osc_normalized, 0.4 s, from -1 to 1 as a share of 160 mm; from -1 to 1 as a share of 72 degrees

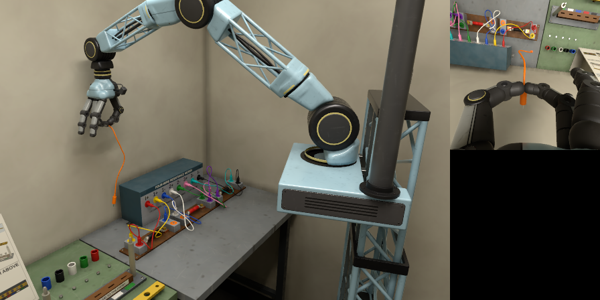R 870 -97 482, -1 0 -100, 23 97 0, 0, tips 0 -12 159, 30 97 175, 0 7 161, -30 97 175. Base. Camera 78 1042 832, 26 -91 -32, -96 -28 1

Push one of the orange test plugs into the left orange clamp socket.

[0.000, 0.000, 0.000, 0.000, 0.000, 0.000, 1.00, 0.000, 0.000, 0.000, 0.000, 0.000, 0.000, 0.000, -0.006, 0.000, 0.000, -0.011, 0.003, 0.000, 0.000, 0.000]
